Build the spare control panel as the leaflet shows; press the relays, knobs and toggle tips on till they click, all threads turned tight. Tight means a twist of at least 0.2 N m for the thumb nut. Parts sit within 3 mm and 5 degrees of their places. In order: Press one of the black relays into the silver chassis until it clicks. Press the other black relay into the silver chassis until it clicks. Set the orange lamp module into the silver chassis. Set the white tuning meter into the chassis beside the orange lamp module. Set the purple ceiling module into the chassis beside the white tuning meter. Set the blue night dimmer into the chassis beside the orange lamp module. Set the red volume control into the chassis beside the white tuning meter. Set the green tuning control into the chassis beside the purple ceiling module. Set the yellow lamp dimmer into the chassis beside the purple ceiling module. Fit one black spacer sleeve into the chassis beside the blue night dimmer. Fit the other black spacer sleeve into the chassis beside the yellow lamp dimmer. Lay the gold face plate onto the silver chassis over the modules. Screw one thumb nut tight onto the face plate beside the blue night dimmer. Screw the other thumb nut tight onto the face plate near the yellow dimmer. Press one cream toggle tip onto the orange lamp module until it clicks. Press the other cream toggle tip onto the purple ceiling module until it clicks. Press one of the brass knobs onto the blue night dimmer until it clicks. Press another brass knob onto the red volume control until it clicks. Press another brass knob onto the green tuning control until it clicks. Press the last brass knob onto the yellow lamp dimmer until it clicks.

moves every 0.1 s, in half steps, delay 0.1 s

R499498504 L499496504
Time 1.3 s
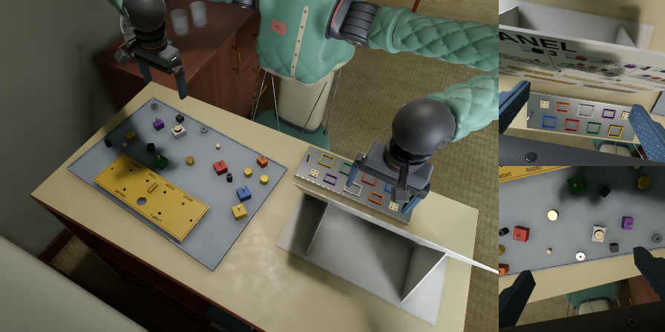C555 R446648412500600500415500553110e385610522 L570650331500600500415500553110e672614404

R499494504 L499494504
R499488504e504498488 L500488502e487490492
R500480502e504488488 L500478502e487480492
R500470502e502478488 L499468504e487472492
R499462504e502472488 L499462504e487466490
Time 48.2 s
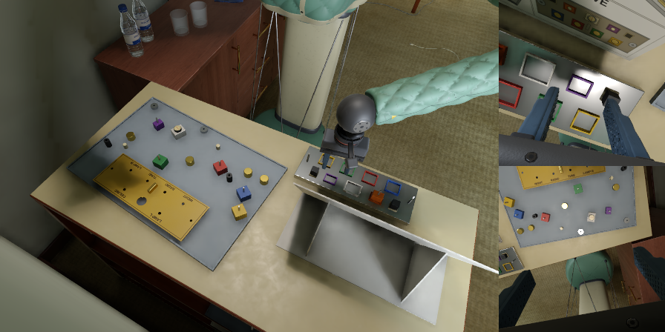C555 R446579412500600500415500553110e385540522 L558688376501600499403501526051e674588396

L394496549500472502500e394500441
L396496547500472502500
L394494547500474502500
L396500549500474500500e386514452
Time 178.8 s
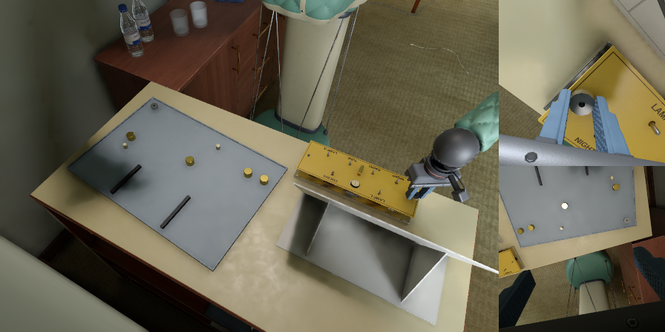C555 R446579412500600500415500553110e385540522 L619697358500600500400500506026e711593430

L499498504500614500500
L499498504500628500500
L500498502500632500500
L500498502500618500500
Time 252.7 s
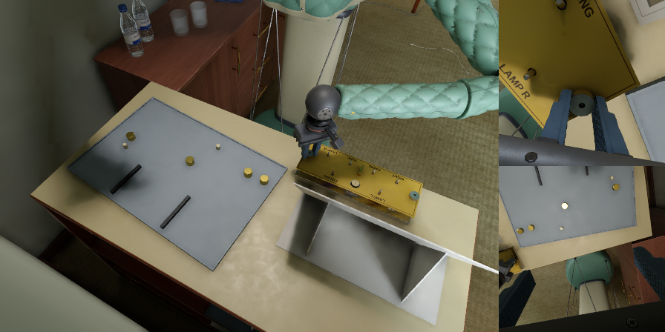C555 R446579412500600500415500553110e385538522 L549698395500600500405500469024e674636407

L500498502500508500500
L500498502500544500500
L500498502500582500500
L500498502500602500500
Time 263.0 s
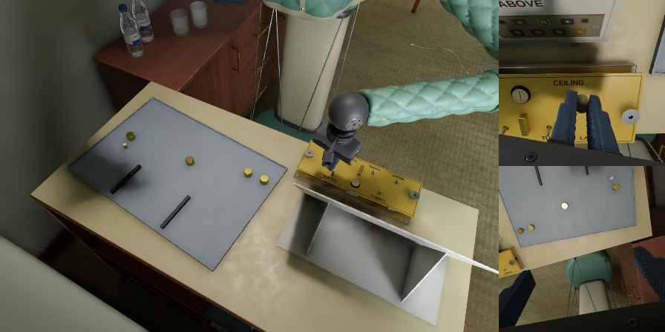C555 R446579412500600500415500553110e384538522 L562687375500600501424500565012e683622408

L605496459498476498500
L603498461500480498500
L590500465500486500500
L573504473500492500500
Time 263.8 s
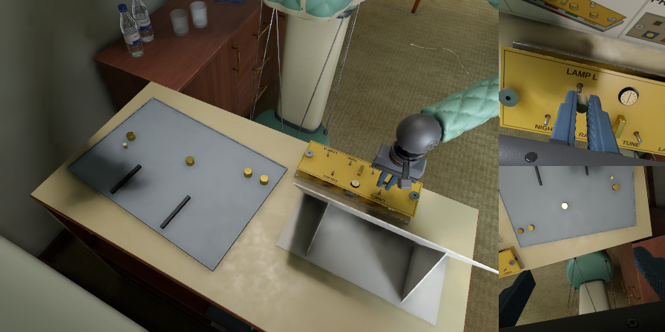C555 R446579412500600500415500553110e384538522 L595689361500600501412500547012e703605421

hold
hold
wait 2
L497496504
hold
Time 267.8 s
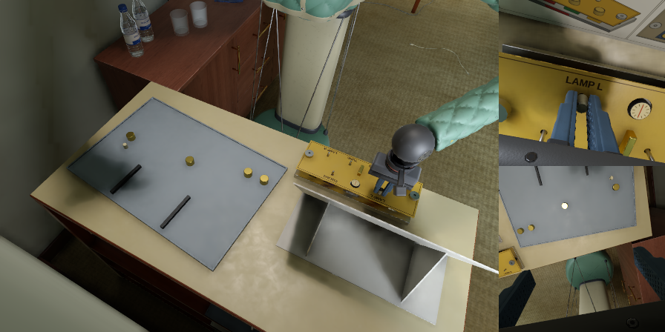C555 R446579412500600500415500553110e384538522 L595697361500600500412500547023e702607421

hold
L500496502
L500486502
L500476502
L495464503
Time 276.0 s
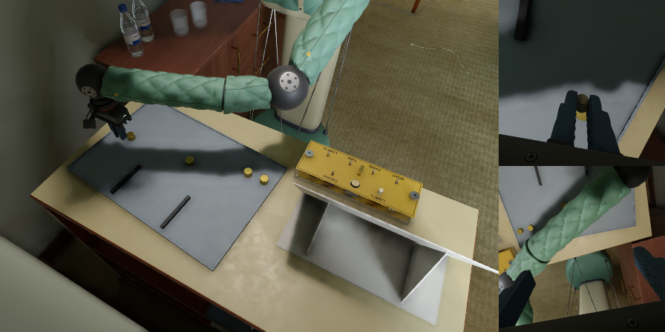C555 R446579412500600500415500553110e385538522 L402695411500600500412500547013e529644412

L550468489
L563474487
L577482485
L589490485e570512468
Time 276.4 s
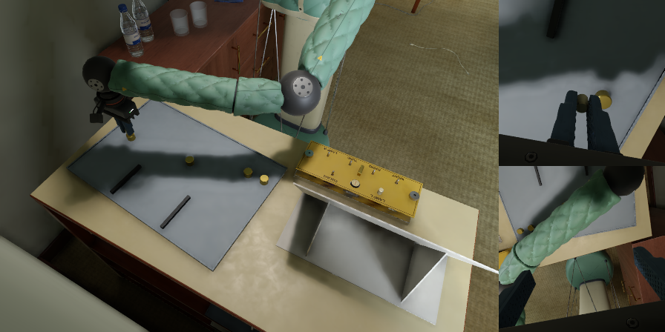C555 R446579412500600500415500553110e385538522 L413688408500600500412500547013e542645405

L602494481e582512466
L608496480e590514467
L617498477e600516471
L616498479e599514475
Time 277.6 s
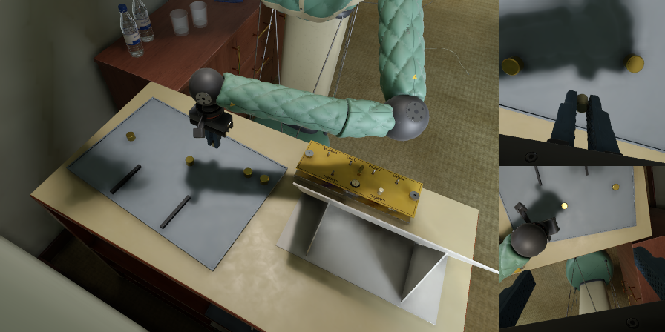C555 R446579412500600500415500553110e385538522 L480687395500600500412500547013e605649391

L612498479
L616498479
L616498481
L614496479
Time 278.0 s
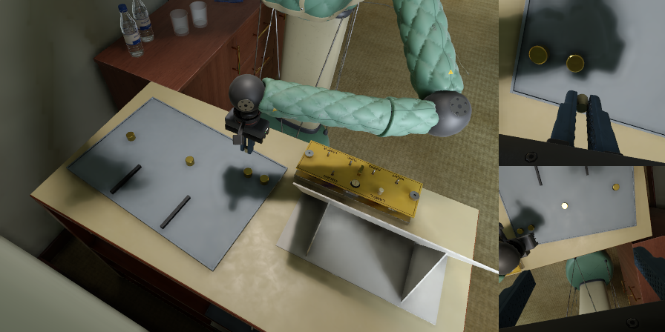C555 R446579412500600500415500553110e385538522 L507687389500600500412500547013e636644393

L612498479e601466517
L612498479
L612496481
L610496482
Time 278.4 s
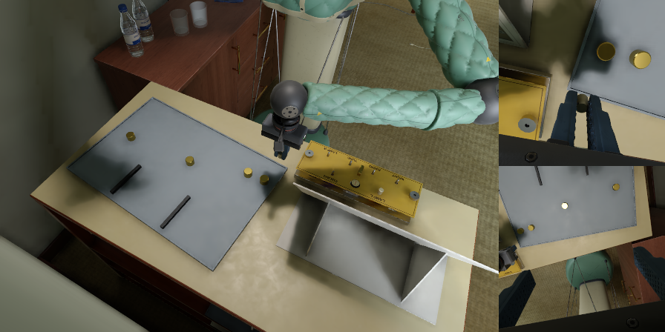C555 R446579412500600500415500553110e385538522 L531687384500600500412500547013e660636398

L610496478
L610500480
L595500484
L577504487
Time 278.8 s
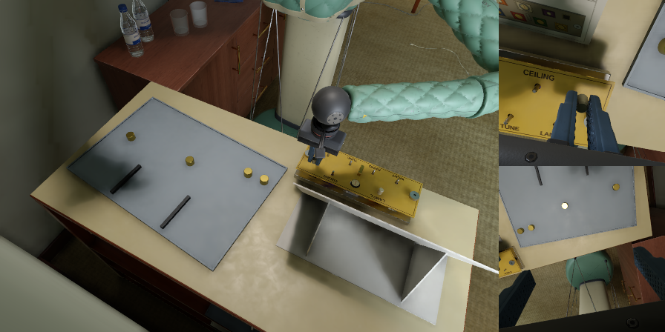C555 R447579412500600500415500553110e385538522 L555687379500600500412500547013e680626407

L552506492
L529508496
L512504500
hold
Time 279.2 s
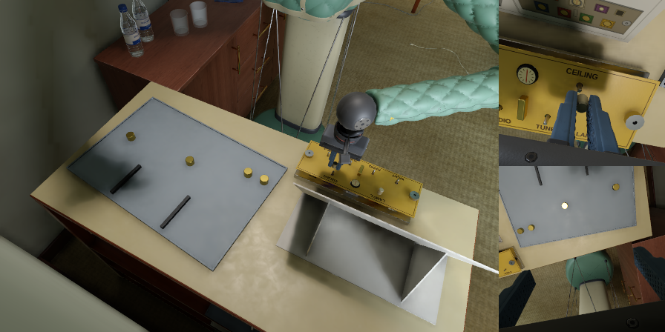C555 R446579412500600500415500553110e384538522 L564689378500600500412500547013e686622410

hold
hold
hold
hold
L497496504
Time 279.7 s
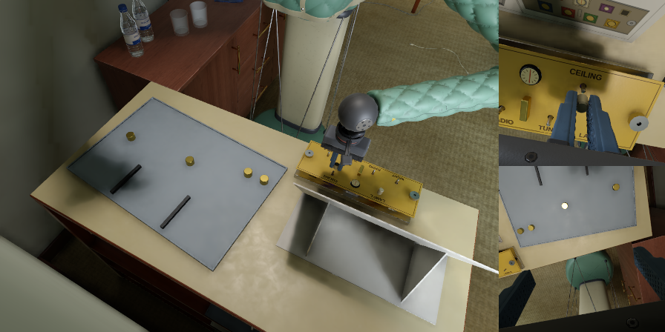C555 R446579412500600500415500553110e385538522 L565689377500600500412500547013e686622410

L495496505
hold
hold
hold
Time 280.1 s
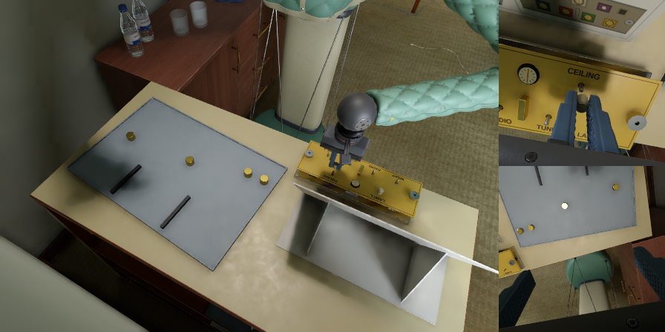C555 R446579412500600500415500553110e385538522 L564689378500600500412500547013e686622410

L500502500
L500508500
L500512502e489508494
L501516504e489506494
L502512502
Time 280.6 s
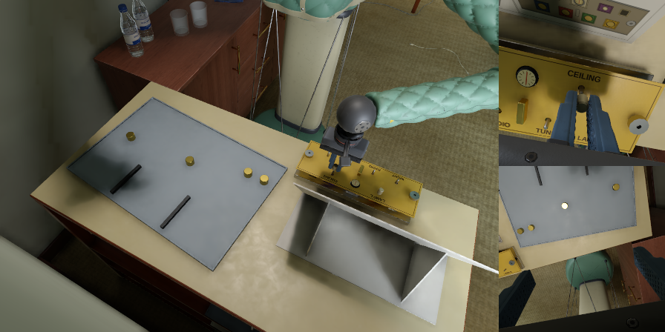C555 R446579412500600500415500553110e385538522 L564691377500600500412500547013e686623410

L500508502
L500504502
L500504502
L500506502
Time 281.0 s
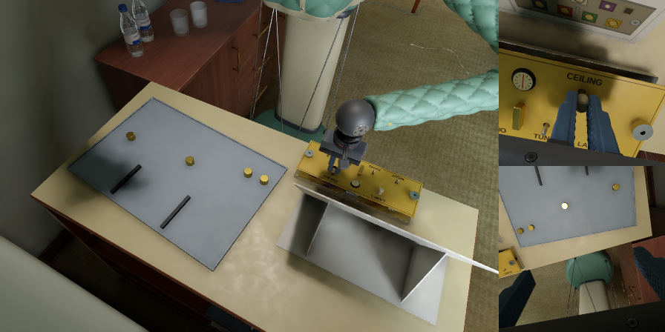C555 R446579412500600500415500553110e384538522 L564694377500600500412500547013e686623410

L500508502
L499510504
L499514504
L500516502
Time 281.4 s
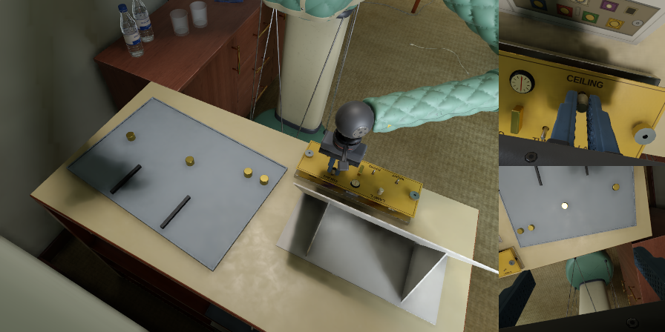C555 R446579412500600500415500553110e384538522 L564696377500600500412500547013e685623410

L500516502
L499518504
L499516504
L499512504
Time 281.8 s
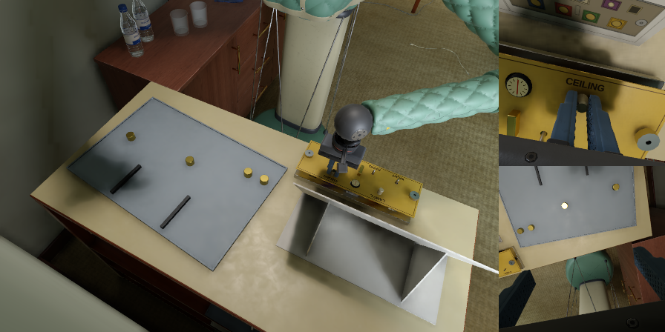C555 R446579412500600500415500553110e385538522 L564698377500600500412500547013e685624410

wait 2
L500508502
L499502504
L499496504
L499490504
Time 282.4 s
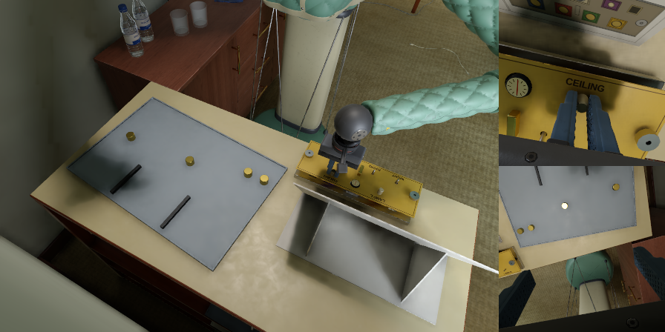C555 R446579412500600500415500553110e385538522 L564698377500600500412500547013e685625410

hold
L499490504
hold
hold
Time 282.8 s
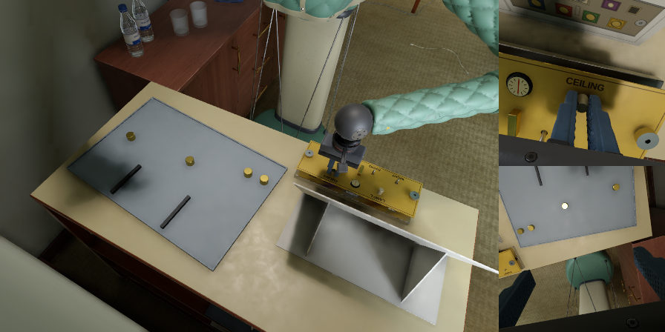C555 R446579412500600500415500553110e384538522 L564697377500600500412500547013e685624410

L500496502
L500500502498500500510
hold
hold
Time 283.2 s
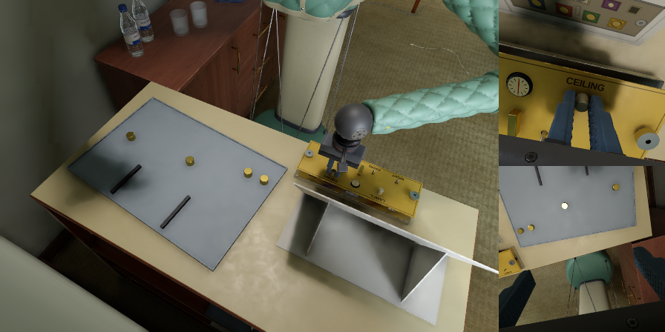C555 R446579412500600500415500553110e384538522 L564697377500600500412500547023e685624410

hold
L500496502
L499488504
L497478504
L495468503
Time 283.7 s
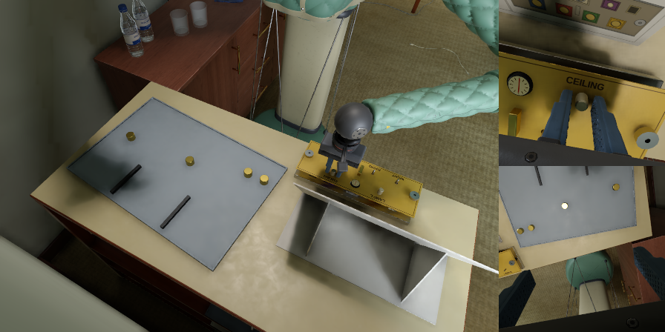C555 R446579412500600500415500553110e384538522 L564696377500600499412500547023e685624410

L491462503500500500515
L477464503500498500500
L461470502500492500500
L441478501500482500500
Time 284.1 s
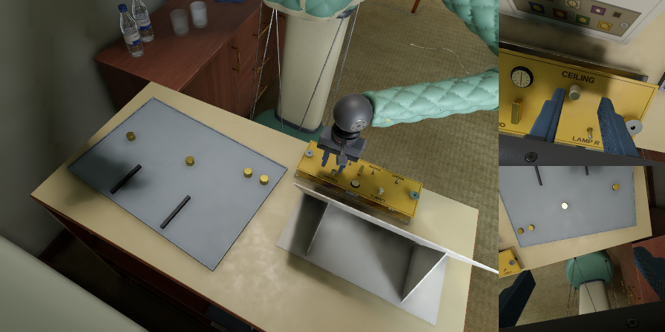C555 R446579412500600500415500553110e384538522 L560689378500600499410500544038e682625408

L429486501500472500500
L423492502500466500500
L423492502500464500500e420542466
L426494505500464500500
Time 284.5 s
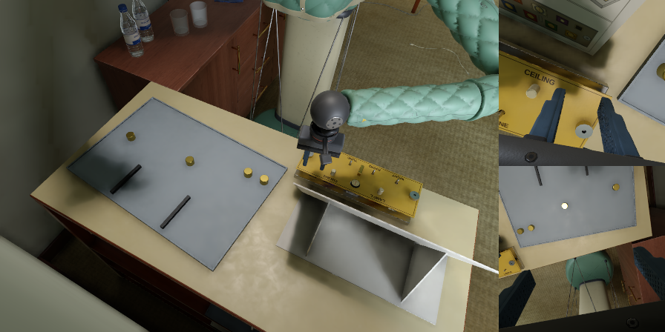C555 R446579412500600500415500553110e385538522 L546688377500600500403500526038e672631403

L426496505500464500500
L425496503500464500500
L425498503498462500500
L427504503498466502500
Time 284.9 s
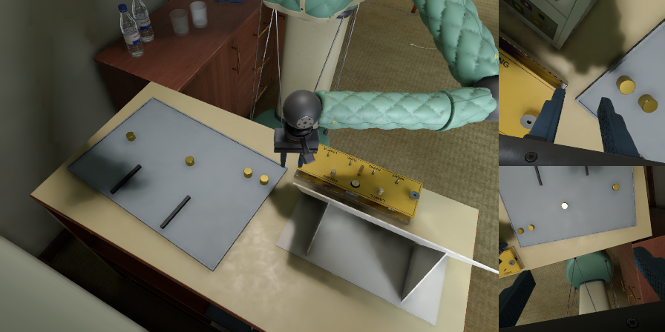C555 R446579412500600500415500553110e385538522 L531687377500600500400500499038e657639398

L429508503500470502500
L439514503500478500500
L453518503500488500500
L471520502
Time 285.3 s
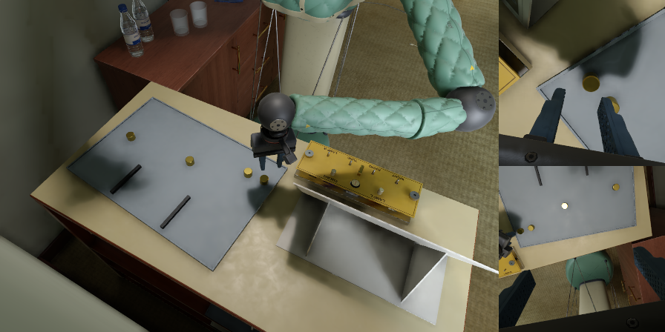C555 R446579412500600500415500553110e385538522 L516691378500600500402500479038e640647396

L488518502
L497510504
hold
L500498502
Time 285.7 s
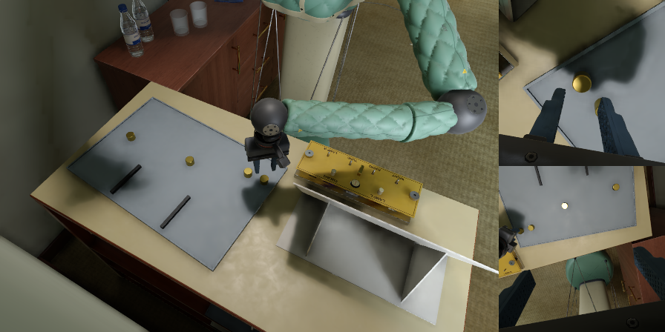C555 R446579412500600500415500553110e385538522 L514694378500600500402500479038e639649396

hold
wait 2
L500506502e490498497
L500516502e490504500
L500534502e489514504
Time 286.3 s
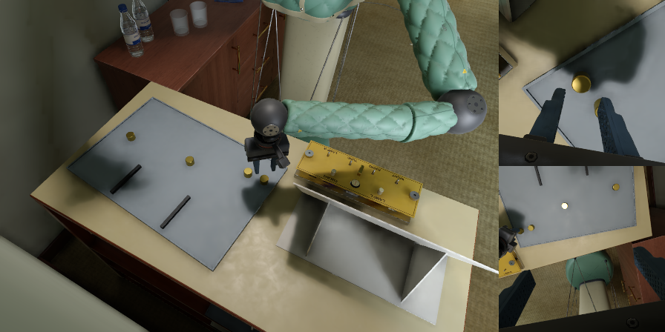C555 R446579412500600500415500553110e385538522 L514695378500600500402500479038e639648396

L499552504
L500554502498500500500
L500542502
L499528504
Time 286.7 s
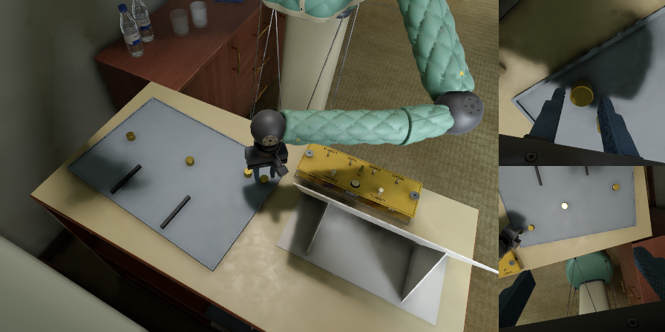C555 R446579412500600500415500553110e385538522 L514705377500600500402500479038e639652398

L499516504
hold
L500498502
L500496502500500500463
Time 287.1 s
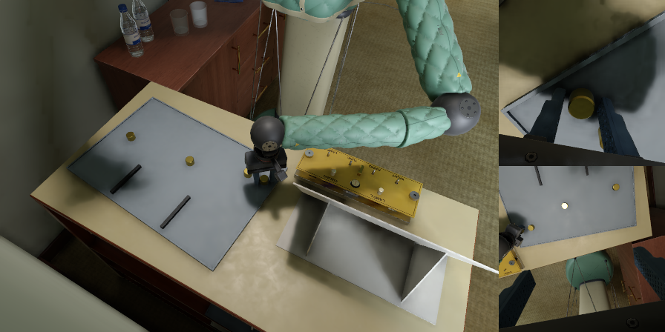C555 R446579412500600500415500553110e385538522 L514709378500600500402500479038e639653399

hold
hold
hold
hold
hold
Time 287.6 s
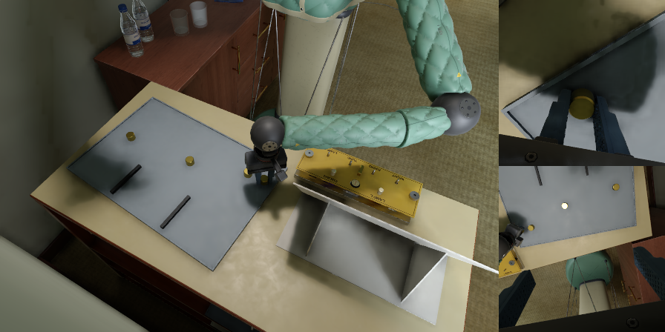C555 R446579412500600500415500553110e385538522 L514709378500600500402500479025e639653399

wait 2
L500488502
L500476502
L500454502
L500440502
L502436502
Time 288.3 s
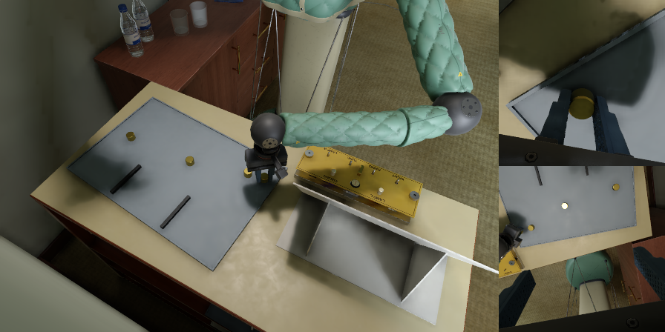C555 R446579412500600500415500553110e385538522 L514704378500600500402500479025e639652398

L508444503
L516452500
L528458500500502500500e515478494
L540466500500506500500e529474496
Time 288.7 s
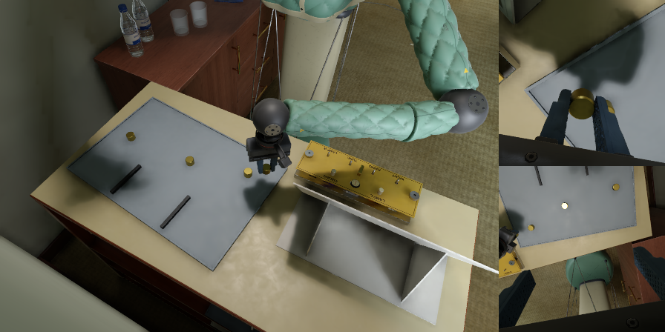C555 R446579412500600500415500553110e385538522 L517692377500600500402500479025e642646396

L553472500500508500500
L565480498500510500500
L573486497500514500500
L590490495500520498500
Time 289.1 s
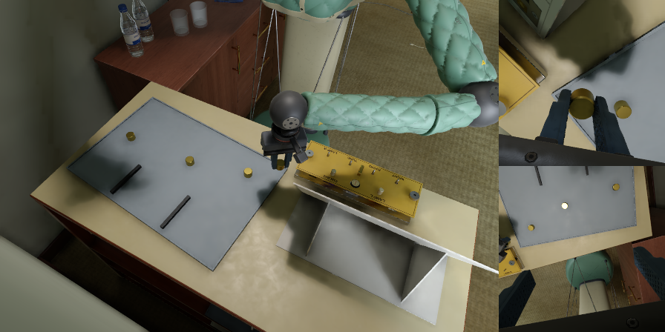C555 R446579412500600500415500553110e385538522 L526687377500600499401500485025e651642397

L600494495500526498500
L606494494500528500500
L606496494500526500500
L610496494500528500500
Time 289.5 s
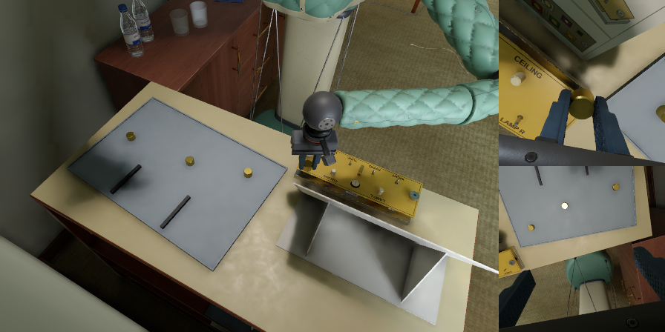C555 R447579412500600500415500553110e385538522 L549686375500600499400500504025e675630405

L610496494500528500500
L608496496500528500500e575434540
L606496496500526498500
L608494494500526498500
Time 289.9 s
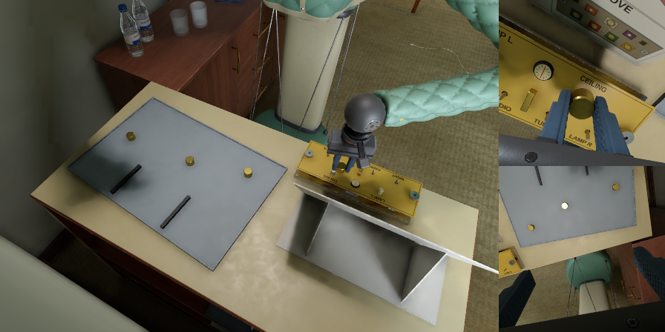C555 R446579412500600500415500553110e384538522 L572686373500600499403500525025e694615415

L608496494500526500500
L608496494500524500500
L604496495500522500500
L592494496500514500500
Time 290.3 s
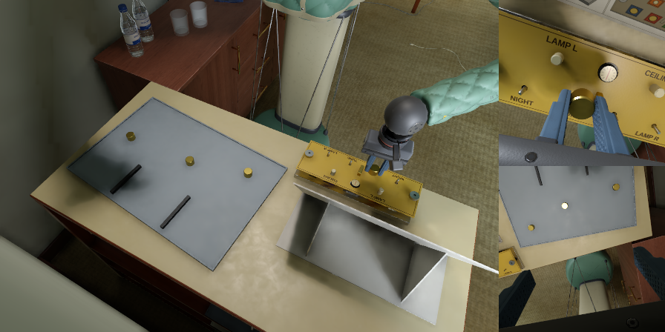C555 R446579412500600500415500553110e384538522 L595686371500600500409500542025e708599426

L573494497500508498500
L551496498
L530498501
L514496502500500500500
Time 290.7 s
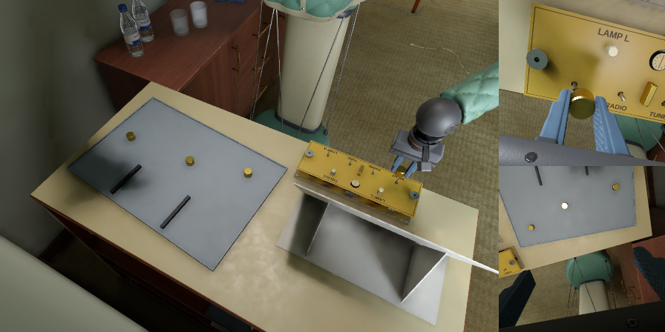C555 R446579412500600500415500553110e384538522 L609686370500600500412500547025e713590432

hold
L500496502
hold
hold
L499502504
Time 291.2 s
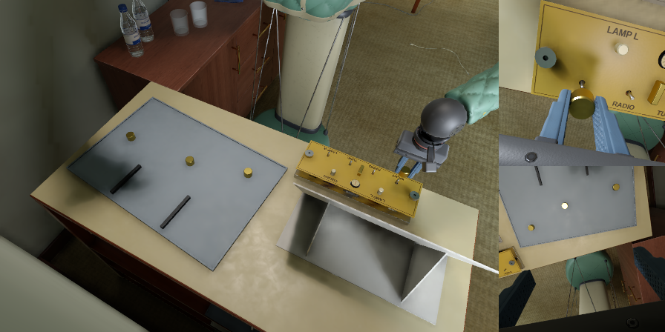C555 R446579412500600500415500553110e384538522 L610686370500600500412500547025e713590432

L497508504
L498518502
L500524502
L502522502
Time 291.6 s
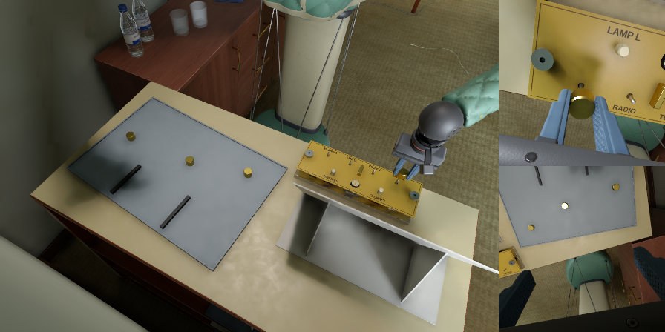C555 R446579412500600500415500553110e384538522 L610689370500600500412500547025e712591432

L501516504
L499510504
L499506504
L500504502
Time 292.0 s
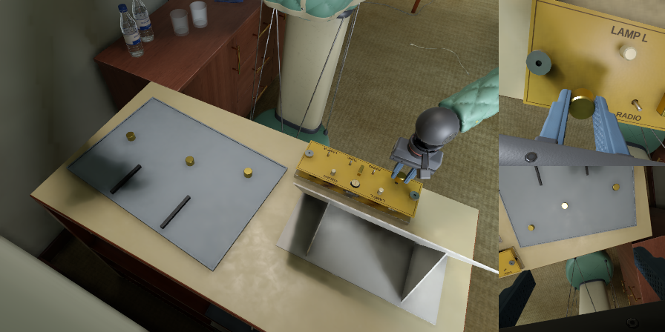C555 R446579412500600500415500553110e384538522 L610693370500600500412500547025e712592431

L500504502
L497506504
L499508504
L500510502
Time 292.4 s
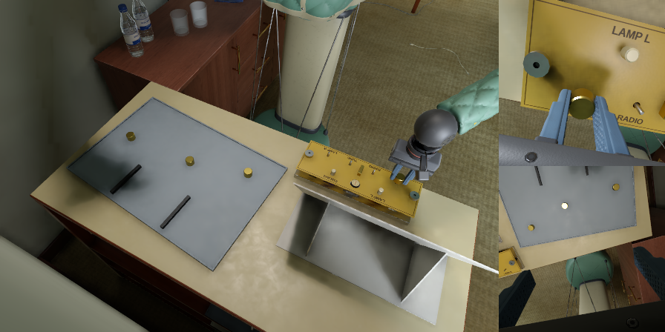C555 R446579412500600500415500553110e384538522 L610696370500600500412500547025e712594430

L500510502
L499510504
L500508502
L500512502
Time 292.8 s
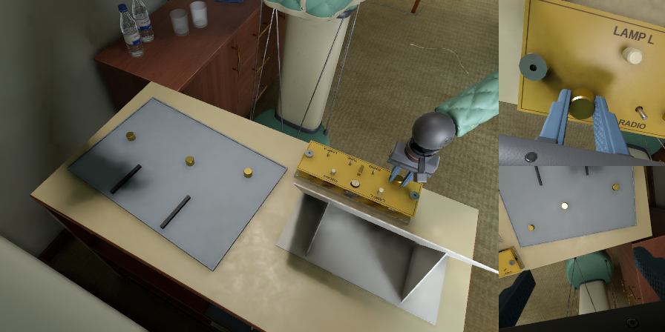C555 R446579412500600500415500553110e384538522 L610697370500600500412500547025e711594430

L500516502
hold
L500516502
hold
hold
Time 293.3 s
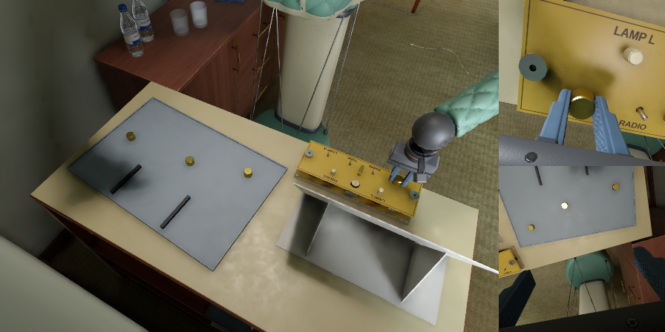C555 R446579412500600500415500553110e385538521 L610697370500600500412500547025e711595430

L501508504
L501502504
L499496504
L499490504
L499488504
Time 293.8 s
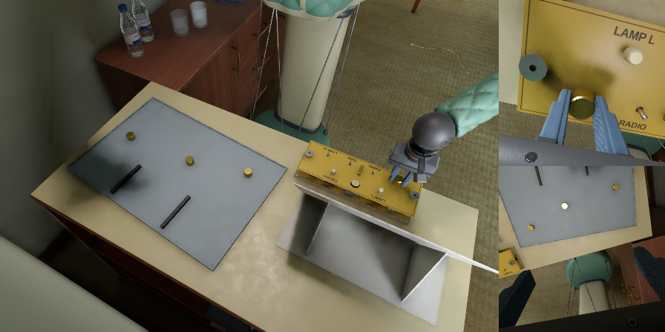C555 R446579412500600500415500553110e385539522 L610697370500600500412500547025e711595430

hold
hold
hold
L500496502
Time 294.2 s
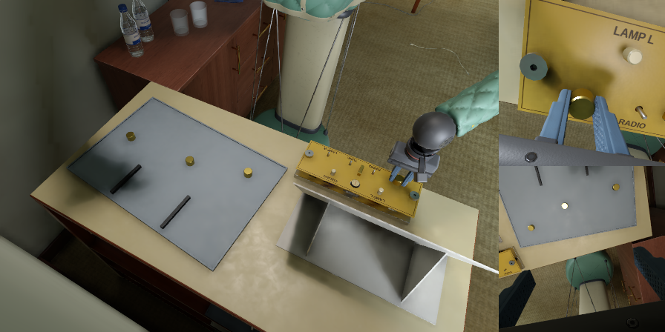C555 R446579412500600500415500553110e384538522 L610697370500600500412500547025e711594430

L500500502500500500510
hold
hold
hold
L500496502
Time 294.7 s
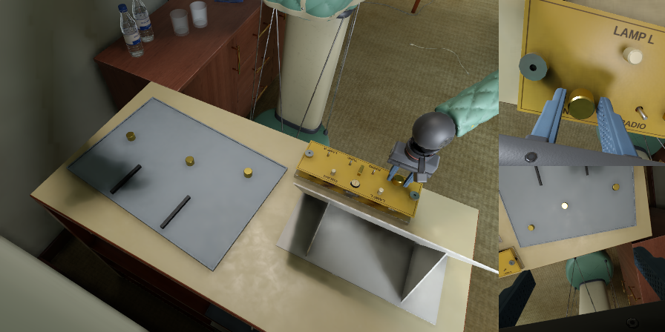C555 R446579412500600500415500553110e384538522 L610697370500600500412500547035e711594430

L499488504
L499476504
L497466504
L491462505500500500503
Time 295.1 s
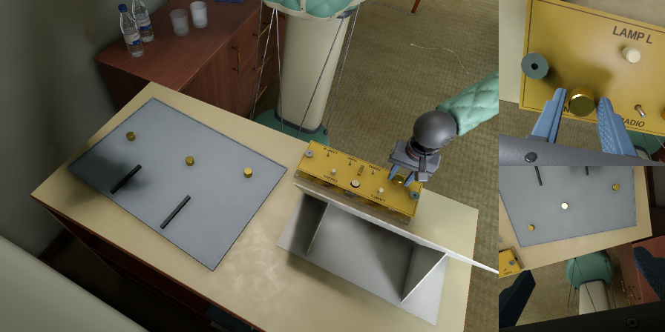C555 R446579412500600500415500553110e384538522 L610694370500600500412500547035e712593431

L477464505
L459470506
L438478511
L419486512
